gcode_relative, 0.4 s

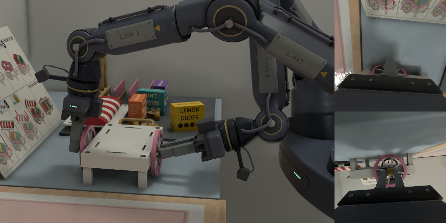R 467 65 58, 94 -16 -29, 17 99 0, 21. L 664 25 54, 15 -3 -99, -17 -98 0, 0. Base. Camera 546 1111 444, -7 -96 -28, -100 7 2

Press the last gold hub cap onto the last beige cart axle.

T1 G91 G1 X9.8 Y-2.3 Z-0.2 A0.0 B0.0 C0.0 S0.0
